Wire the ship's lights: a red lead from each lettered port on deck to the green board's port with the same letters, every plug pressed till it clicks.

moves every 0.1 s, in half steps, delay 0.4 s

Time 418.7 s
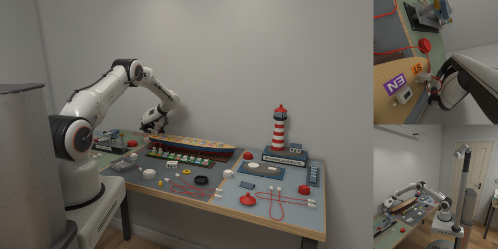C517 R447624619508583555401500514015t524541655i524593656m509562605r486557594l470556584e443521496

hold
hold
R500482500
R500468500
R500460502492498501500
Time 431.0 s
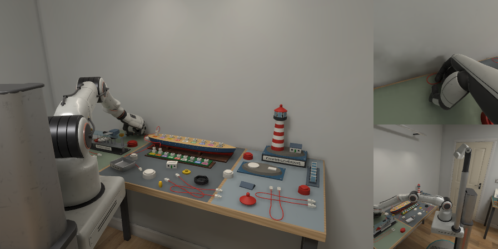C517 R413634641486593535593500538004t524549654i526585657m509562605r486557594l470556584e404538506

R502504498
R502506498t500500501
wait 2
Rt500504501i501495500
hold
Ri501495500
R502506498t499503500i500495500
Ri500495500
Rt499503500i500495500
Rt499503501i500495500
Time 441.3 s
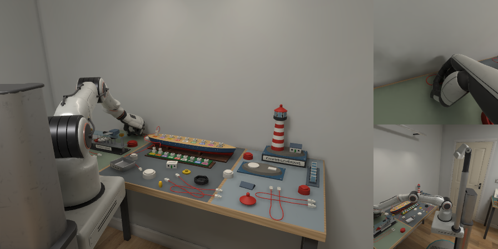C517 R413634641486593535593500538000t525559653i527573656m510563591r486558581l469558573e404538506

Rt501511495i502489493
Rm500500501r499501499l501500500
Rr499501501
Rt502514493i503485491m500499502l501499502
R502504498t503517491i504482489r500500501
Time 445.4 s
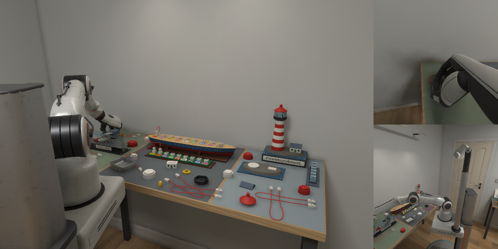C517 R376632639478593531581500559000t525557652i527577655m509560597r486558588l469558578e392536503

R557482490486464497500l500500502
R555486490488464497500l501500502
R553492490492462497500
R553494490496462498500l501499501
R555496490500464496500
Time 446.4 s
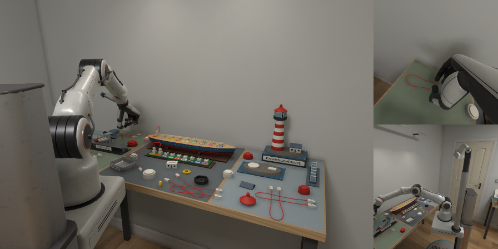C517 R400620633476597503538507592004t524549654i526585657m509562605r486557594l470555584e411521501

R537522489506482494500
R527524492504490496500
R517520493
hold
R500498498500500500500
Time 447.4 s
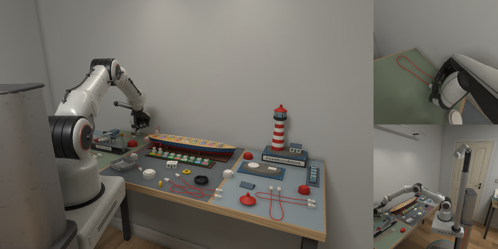C517 R416627629483599502508500600004t524549654i526585657m509562605r486557594l470555584e422521500

R494524496
R496516496
R496510498
R498506498
hold
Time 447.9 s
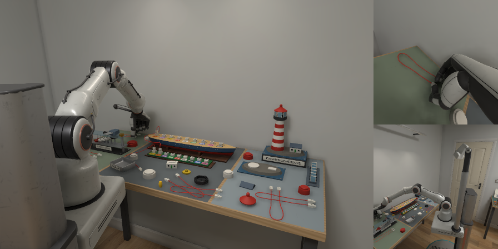C517 R415632629483599501508500600004t524549654i526585657m509562605r486557594l470555584e421523501

Ri499500500
hold
hold
hold
R502502498t500500501
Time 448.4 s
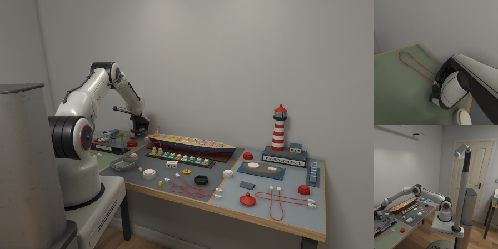C517 R414634629483599502508500600004t524549654i526585657m509562605r486557594l470555584e421524502

hold
Rt500499501
Ri500499500
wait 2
Rt500504501i501495500
Rt500504500
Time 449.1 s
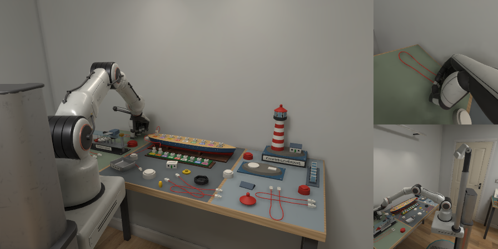C517 R414634629483599502508500600004t524549654i525585657m509562605r486557594l470555584e421524502

Rt500504500i501495500
Rt500500499i500498499
Rt500503499i500496498m500500498r500501498l500500498
Rt501505498i501494497m500500495r500500496l501500496
Rt501506498r500500496
Rm500500495r500500496l501501496
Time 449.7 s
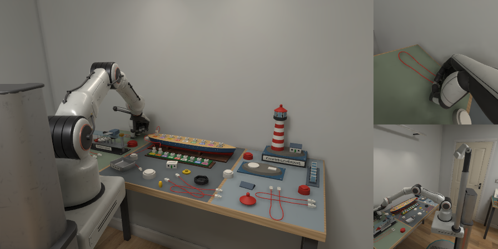C517 R414634629483599502508499600000t525551655i526581657m509562605r486557594l470555584e421524502

Rm500500496r500500496l501501496
Rm500500496r500500496
Rm500500496r500501496l500501497
Ri500494497m500500496r500501496l500501497
R500496498m500500496r499501496l500501497
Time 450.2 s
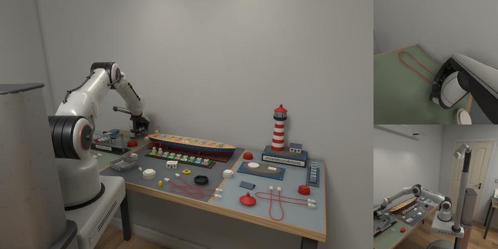C517 R414634629483599502508500600000t525552654i526580656m509562599r486557588l470556579e421524502

R500488496m500501496r499501497l500501497
R500472496
R502456498m500502498r500502498l500501499
R502460500
R502482498
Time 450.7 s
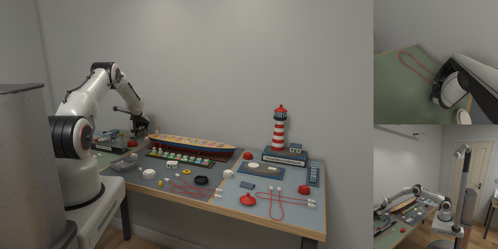C517 R414634629483599502508500600000t525552654i526580656m509562592r486558582l470558574e421524502

Rr499502499
hold
hold
R499486492
R499470482
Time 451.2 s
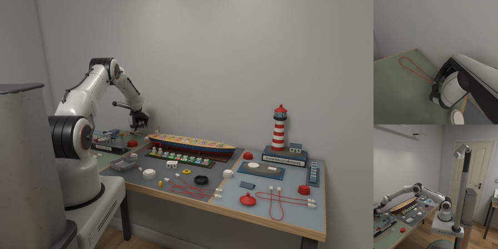C517 R414627629483599502508500600000t525552654i526580656m509564589r486560580l469559572e421520500

R502452470502504504500
R503442460505510510500
R505442456509518513500
R506450453513524515500
R510458453513528515500
R515464455511530511500
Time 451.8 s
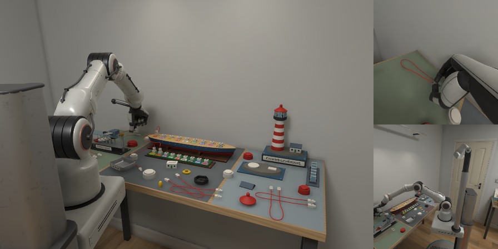C517 R414621625482598503510499600000t525552654i526580656m509564589r485561580l469559572e421513497

R515470455511532507500
R511478461508530505500
R510486469506522502500
R512496477500516498500
R510498479498514498500
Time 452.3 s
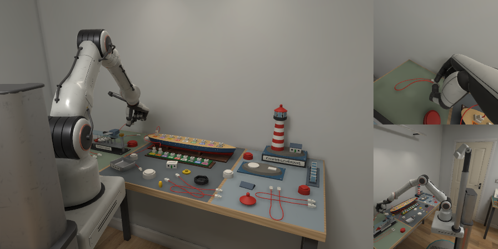C517 R416608615473594520534489594000t525552654i526580656m509564589r485561580l469559572e420495483

R507496481498514500500
R504494480500512500500
R507492481500512498500
R510490477500518498500
R512484469498528498500
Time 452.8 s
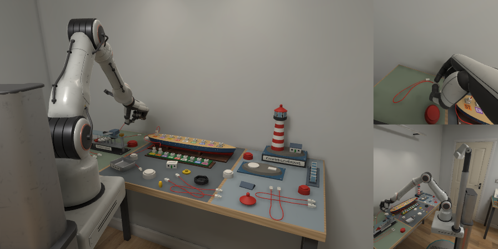C517 R418603608477592531552485584000t525552654i526580656m509564589r485561580l469559572e417488476

R515478459496534498500
R518480450492538501500
R522480446486540501500
R527484438482538503500
R532492425480534506500
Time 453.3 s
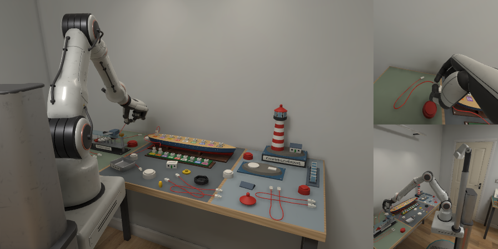C517 R421601603483592534566485573000t525552654i526580656m509564589r485561580l469559572e414484471

R538500419480526504500
R542506417484514501500
R542508421488508499500
R538508427490506499500
R531508437492506501500
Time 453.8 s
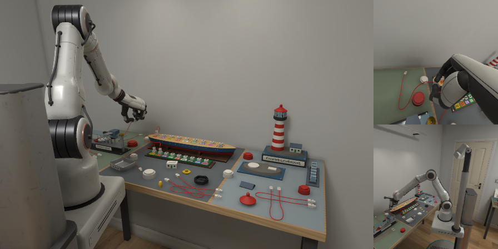C517 R428596586492596528588494547000t525552654i526580656m509564589r485561580l469559572e412479463

R528508446494504500500
R523504456494504498500
R517502467
R510502479
R505500492498502500500
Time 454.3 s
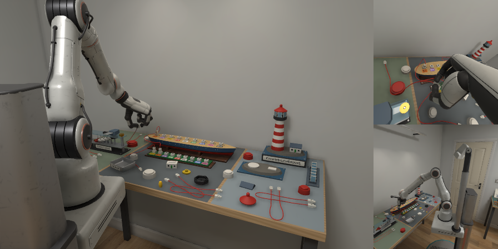C517 R437599565493598519592499538000t525552654i526580656m509564589r485561580l469559572e414474453

hold
hold
R500500498
hold
hold
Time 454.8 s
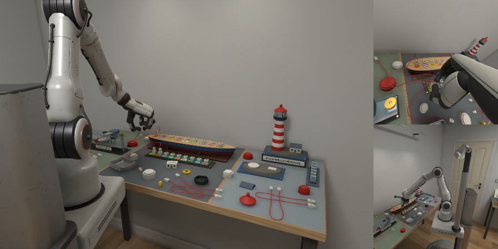C517 R441600557494598517593500536000t525552654i526580656m509564589r485561580l469559572e415473449

R505508488498500500500
R510518477498502500500
R514528469502506498500
R515532465506510498500
R517540459510514499500
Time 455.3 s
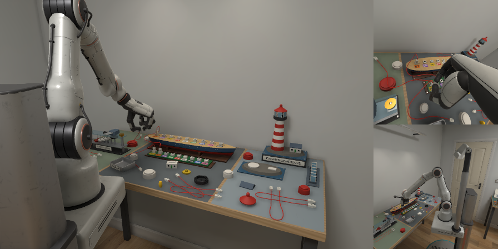C517 R441600557494598516593500536000t525552654i526580656m509564589r485561580l469559572e415473449

R519546458514516501500
R517554461512514503500
R515556467508510503500
R512552475500508502500
R509548481494506500500
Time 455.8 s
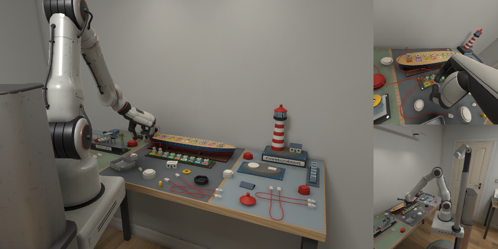C517 R445609548496598521596498528000t525552654i526580656m509564589r485561580l469559572e415473449

R507540487492502499500
R507534489492502499500
R505526492494502500500
R504520494496500500500
R502518496
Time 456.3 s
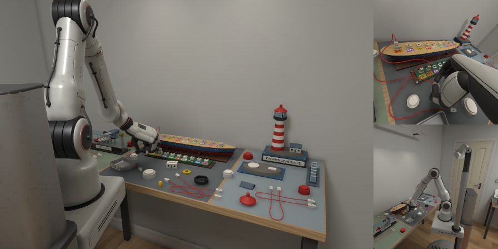C517 R448624541496597523598499520000t525552654i526580656m509564589r485561580l469559572e416476457

R500516496498500500500
R500514498
R500508498
R500506498
hold
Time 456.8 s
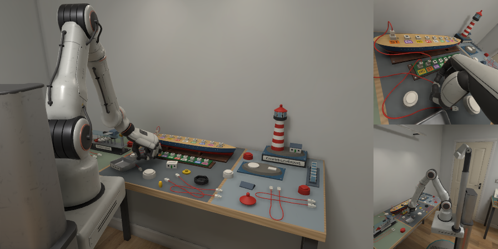C517 R449631539496598519598500520000t525552654i526580656m509564589r485561580l469559572e417479463

hold
hold
Rt500503499i500497499
R502500498t501500500i500499500
Rt500499500i500501500
Rt500498500i500502500
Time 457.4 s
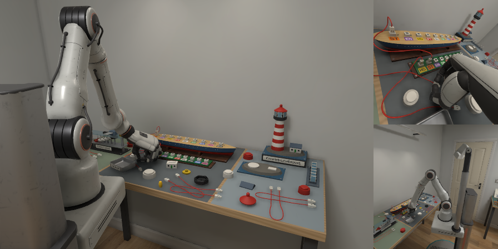C517 R449633539496598519598500520000t525552654i526580656m509564589r485561580l469559572e417481465

Rt500498499i500502499
Rt500497500i500503500
Rt500498500m500500501r500500501l500500501
Rt500499500i499502500m500499507r500500504l500499502
Rm500497511r500499506l501497507
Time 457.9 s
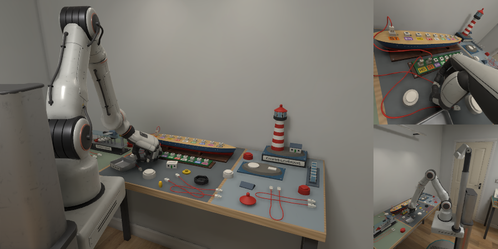C517 R449633539496598519598500520003t524549655i526582657m509564589r485561580l469559572e417481465

Ri500501500m500498511r501495507l501498504
Rm500498506r500497508l501498507
Rm500500503r500499506l501499506
Rm500501503r500501504
Rm500501503r500500502
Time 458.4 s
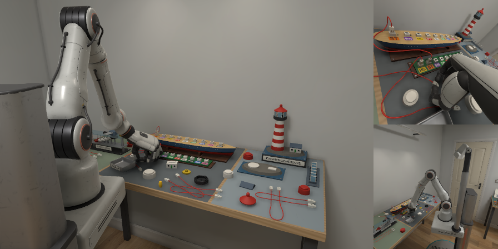C517 R449633539496598519598500520005t524547654i525585656m509562598r486560585l469557577e417481465

Rl500500501
Rr500500501
Rr500500501
R500488498502500500500t500501500i500499499l501500500
R500468498506500500500t500503499i500496498m500500498r500500498l501501498
R498446500510500499500t500501500i500499500m499500500r500499500l501500500
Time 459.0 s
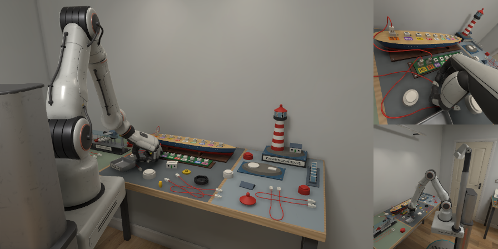C517 R449633539496598519598500520005t524547654i525586657m509562605r486557593l469555584e417481465

R498426504514500499500t500502500i500498500m500500499r500500499l500500499
R495412514518498499500t500499501i500501501m500500502r500500501l500500501
R492400527518498499500l500500501
R487404545516498497500
R481416566514498495500
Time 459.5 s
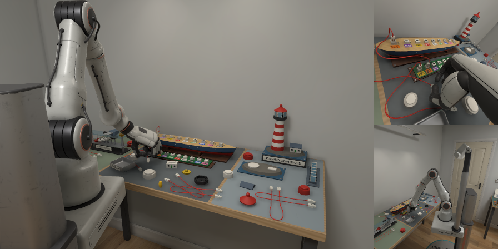C517 R449625540497597524598498520003t524549654i526584656m509561604r486557593l470556584e417478460

R474430584508498495500
R473444594504498496500
R472460602500498496500
R470474609498498498500
R470486611496500500500
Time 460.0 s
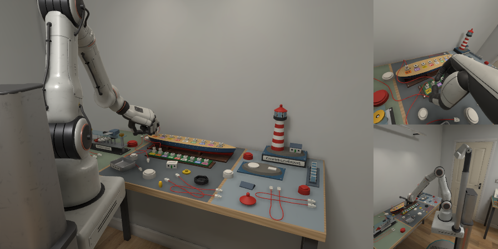C517 R446600553500592538598492521004t524548655i526585657m509561605r486557594l470555584e415471444

R468498611494500500500
R470514611494500502500
R472528608494500504500
R474540602492500505500
R476550598494500506500
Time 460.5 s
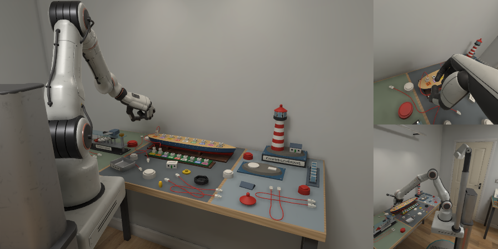C517 R438592583501594535597491522004t524548655i526585657m509561605r486557594l470555584e412478460

R479564590496498506500
R482576578496498506500
R485582563498498504500
R491580545500498502500
R496566526
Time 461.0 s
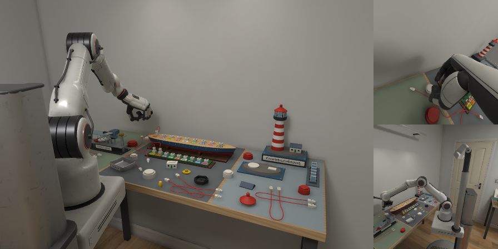C517 R430603612497597526598497522004t524548655i526585657m509561605r486557594l470555584e409498486

R501550512502500502500
R502532502
R504514500502500500500
hold
hold
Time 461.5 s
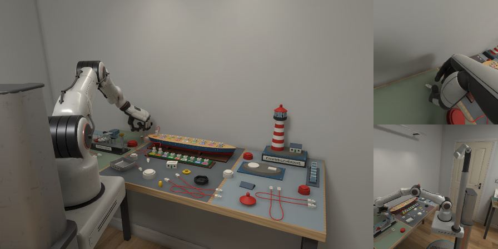C517 R426624625494597522597501523004t524548655i526585657m509561605r486557594l470555584e408522501

hold
R500512500504500498500
R498526504508502493500
R498532504510502493500
R498524504508502495500
R500514502506500498500
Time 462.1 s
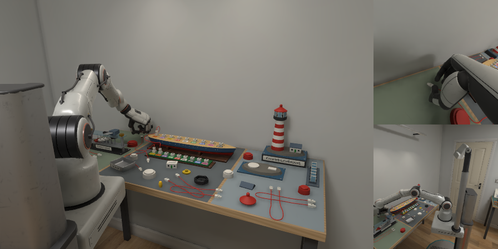C517 R427627625494597523597501523004t524548655i526585657m509561605r486557594l470555584e408525502

R500508502502500498500
hold
hold
R500508498
hold
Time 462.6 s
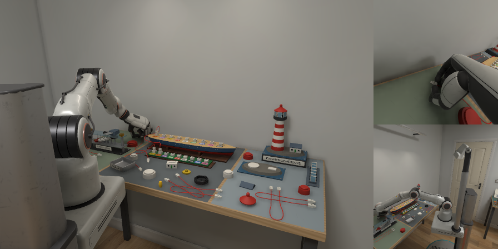C517 R426633627498596528597495522004t524548655i526585657m509561605r486557594l470555584e406529504

hold
R500504498r499500500
R500500498
hold
R502500498
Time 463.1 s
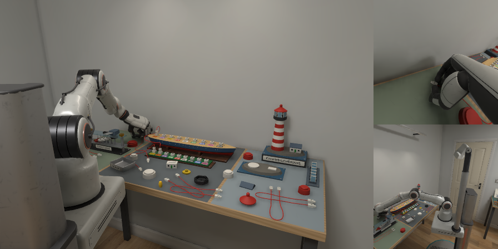C517 R426633627500596528597494522004t524548655i526585657m509561605r486557594l470555584e406531504

hold
hold
Rt500505500i500495500r501500500
hold
Rt500505500i500495500
Rt500499500i500498500
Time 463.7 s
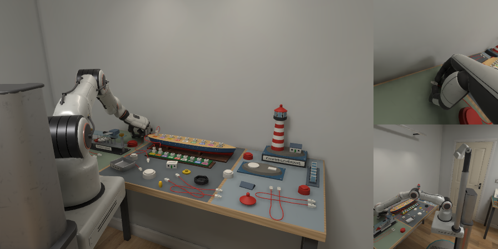C517 R426633627499596528597494522004t524548655i526585657m509561605r485557594l469555585e406530504

Rt500500499i500498499m500501499r500500499
Rt501502498i501496498m500500496r500501496l501501497
Ri501497498m500499495r500500496
Rt500504499i500497499m500500495r500500496l501501496
Ri500496499m500500495r500500496l500500497
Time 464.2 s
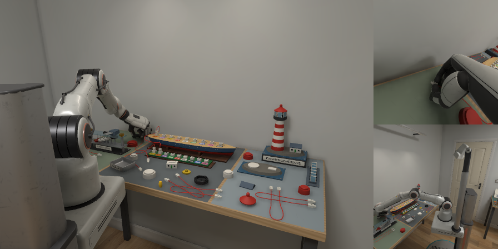C517 R426633627499596528597494522000t524552655i526581657m509561605r486557594l470555585e406530504

Rt500505498i500496498m500500496r500500496l500500497
Rt501506498i501494497m500500496r500501496l500501497
Rm500500496r500501496l501501497
Rm500500496r499501496l501501497
Rt500503499i500497499m500500499r500500499l500500499
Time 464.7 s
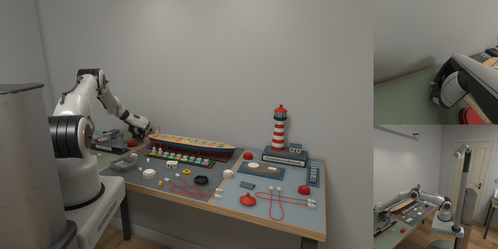C517 R426633627499596528597494522000t524552654i526580657m509561598r486557588l470557579e406530504

Rt500500499i500499500m500500503r500499502l500499502
Rt500499500i500501500m500500503
Rt500498500i500502500r500500502
Rt500497500i500503500
Rt500496500i499503500
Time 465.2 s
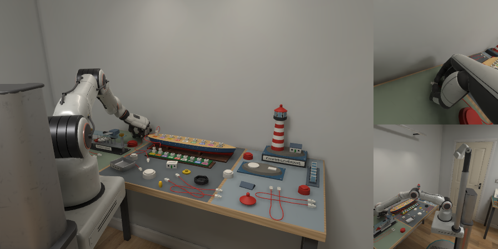C517 R426633627499596528597495522000t524552654i526580657m509561593r486558583l469558576e406530504

Rt500498500i499503500
hold
Ri500501500
hold
hold
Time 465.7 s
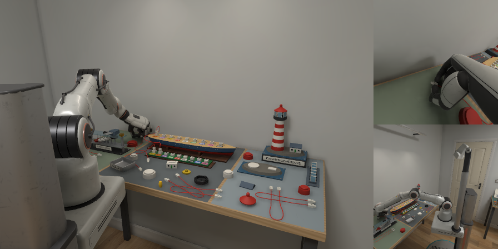C517 R426633627499596528597494522003t524548654i525583657m509561596r486557586l469557578e406530504

hold
hold
Rr500501500
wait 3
R502498498
R502496496
R502494494
R502496494
R502500496
R502502498i500501500m500500501r500499501l500500501
R502502498
Rm500500501
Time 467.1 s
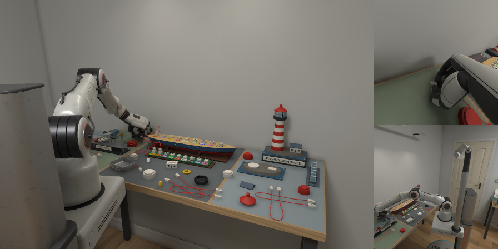C517 R426633627499596528597495522004t524548654i525585657m509561596r487558586l470557578e406529504

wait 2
Rt500505501i500494500m499500509r499500507l501499506
hold
Rt500504500i501494499
Rt500499499i500497499m500501502
Rt500501498m500501500
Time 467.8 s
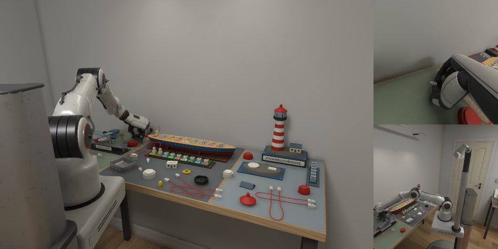C517 R426633627499596528597494522005t524548654i525586657m509561597r487557587l469557579e406529504

Rt501503498i501496498m500501497r500501497l500500497
Rm500500495r500500496l501500496
Rm500500495r500500496
Rt500503499m500500495r500500496l501501496
Rt500504499i500496498m500500496r500501496
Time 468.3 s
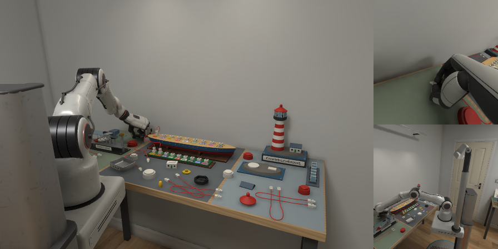C517 R426633626499596528597494522000t524551654i526581657m509561605r486557593l470556585e406529504

Rt500505499i500495498m500500496r500501496l500501497
Rm500500496r500501496l500501497
Rt501505498i501494497m500500496r500501496l500501497
Ri501495497
Rt500502499i500498499m500500501r500500501l501500500
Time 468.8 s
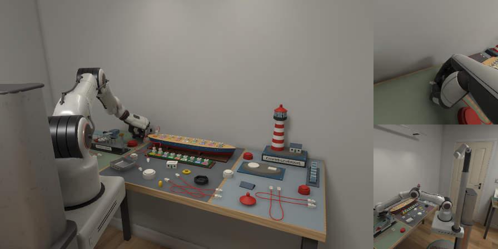C517 R427633627499596528597495522000t525552654i526580657m509562597r486557587l470557579e406529504

Rt500499500i500501500m500500503r500499502l500499502
Rm500500502
R502500498t500498500i500502500r500500501
Rt500497500i500503500
Rt500496500i499504500
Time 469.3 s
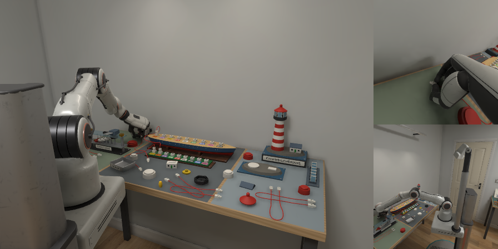C517 R426633627499596528597495522000t524552654i526580657m509562593r486558583l469558575e406529504

Rt500498500
Ri500501500
hold
hold
hold
